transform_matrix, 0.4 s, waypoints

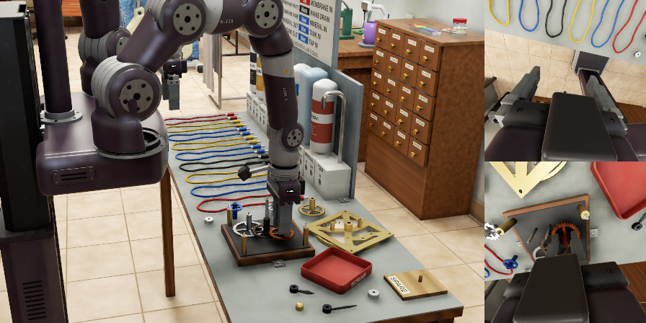R 397 -117 61, 0 0 -100, -4 -100 0, 22. L 238 356 235, 0 -1 -100, -1 -100 1, 94. Base. Camera -47 -1241 711, 27 88 -38, 96 -29 1
right matrix: 0.999 -0.041 -0.005 0.397 -0.041 -0.999 -0.002 -0.117 -0.005 0.002 -1.000 0.061; gripper: 0.022
left matrix: 1.000 -0.009 -0.004 0.238 -0.009 -1.000 -0.006 0.356 -0.004 0.006 -1.000 0.235; gripper: 0.094
base: 0.000 0.000 0.000

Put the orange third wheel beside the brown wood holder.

right matrix: 0.999 -0.041 -0.006 0.398 -0.041 -0.999 -0.002 -0.117 -0.006 0.003 -1.000 0.061; gripper: 0.000
